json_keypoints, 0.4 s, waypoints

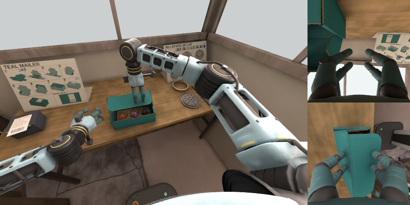R 527 -45 990, -6 0 -100, -100 1 6, 58, tips 19 -37 131, 19 37 131, -19 37 131, -19 -37 131. L 505 189 954, 92 -5 -38, 5 100 -2, 28, tips 18 22 131, 19 -22 131, -19 -22 131, -19 22 131. Base. Camera 131 -20 1352, 66 -18 -72, -26 -97 0
{"right": {"points": [534.3, -45.1, 1109.9, 566.3, -46.0, 987.8, 488.4, -44.9, 992.3], "thumb": [18.7, -37.0, 130.9], "index": [18.6, 37.2, 130.9], "middle": [-18.6, 37.5, 131.0], "ring": [-18.6, -37.0, 131.0]}, "left": {"points": [393.8, 195.1, 999.0, 505.8, 212.7, 953.1, 503.5, 165.1, 954.1], "thumb": [18.4, 22.0, 131.0], "index": [18.6, -21.8, 130.7], "middle": [-18.6, -22.2, 130.7], "ring": [-18.6, 22.0, 130.6]}, "base": [0.0, 0.0, 0.000]}

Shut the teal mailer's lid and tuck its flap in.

{"right": {"points": [517.3, -45.8, 1077.2, 565.0, -46.6, 960.7, 489.3, -45.5, 954.5], "thumb": [18.7, -36.0, 130.7], "index": [18.6, 35.7, 130.9], "middle": [-18.6, 36.4, 131.0], "ring": [-18.6, -36.4, 131.0]}, "left": {"points": [409.5, 290.7, 1006.1, 517.0, 313.7, 952.2, 523.5, 268.8, 967.3], "thumb": [18.4, 22.7, 130.8], "index": [18.6, -21.7, 130.6], "middle": [-18.6, -23.1, 130.5], "ring": [-18.6, 22.7, 130.5]}, "base": [-0.1, 0.1, 0.000]}
